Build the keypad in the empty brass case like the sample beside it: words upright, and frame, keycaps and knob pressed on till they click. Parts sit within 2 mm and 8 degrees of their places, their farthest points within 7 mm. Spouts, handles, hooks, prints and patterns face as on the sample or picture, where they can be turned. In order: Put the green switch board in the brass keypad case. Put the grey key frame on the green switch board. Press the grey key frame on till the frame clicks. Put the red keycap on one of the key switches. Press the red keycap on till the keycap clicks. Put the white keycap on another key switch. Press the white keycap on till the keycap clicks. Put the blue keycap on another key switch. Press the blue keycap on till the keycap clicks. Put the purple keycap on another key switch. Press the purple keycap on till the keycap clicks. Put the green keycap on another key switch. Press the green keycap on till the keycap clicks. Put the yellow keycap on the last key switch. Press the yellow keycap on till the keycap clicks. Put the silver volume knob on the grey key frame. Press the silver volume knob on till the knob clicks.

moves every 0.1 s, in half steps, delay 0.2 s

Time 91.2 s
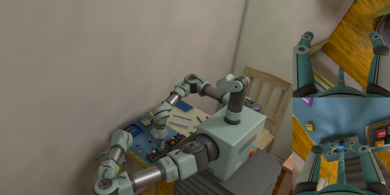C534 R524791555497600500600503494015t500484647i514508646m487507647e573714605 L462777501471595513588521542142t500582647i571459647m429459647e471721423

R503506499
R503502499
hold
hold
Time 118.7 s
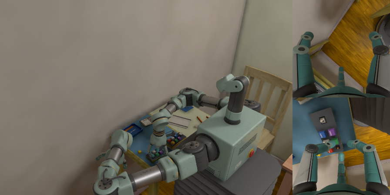C534 R522789540500600501491501400036t500474646i522513646m477513646e566731595 L462777501471595513588521542142t500582647i571459647m429459647e471721423

R504524498
R502530497
R502536494t500499502
Rt500498503
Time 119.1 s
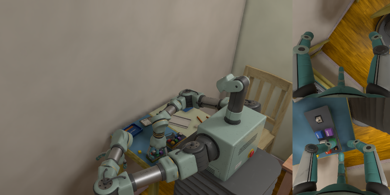C534 R522791539500600501490501400035t500475645i522513646m477513646e566733594 L462777501471595513588521542142t500582647i571459647m429459647e471721423

Rt500497504
R503532495
hold
Rt500496505
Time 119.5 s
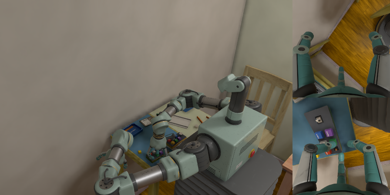C534 R522792539500600503490503401035t500476644i522513646m477513646e565732593 L462777501471595513588522542142t500582647i571459647m429459647e471721423

R503526495
R504498498t500495505
R501470503491500499500
R493464510492504502500t500496503
